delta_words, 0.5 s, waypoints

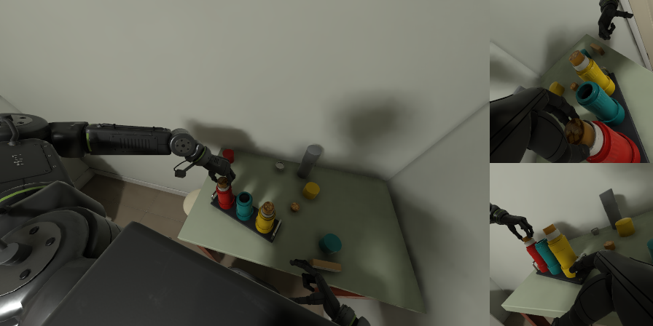R 138 574 25, -92 34 21, 22 0 98, 77, tips 13 -6 105, 20 84 105, 5 84 105, -8 34 55, -18 32 50. L -78 498 312, 3 100 3, -99 3 13, 31, tips 13 -15 104, 20 -59 105, 5 -58 106, -8 -36 47, -18 -35 42. Base. Head 23 52. Camera 677, 0 78 62, 100 0 0

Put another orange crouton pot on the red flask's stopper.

R right 0t500499500i500500500m500500500r500501499l500500500 L down 1 tipaway 0 open 16t500508500i500490500m500489499r500500500l501501502 B500500500
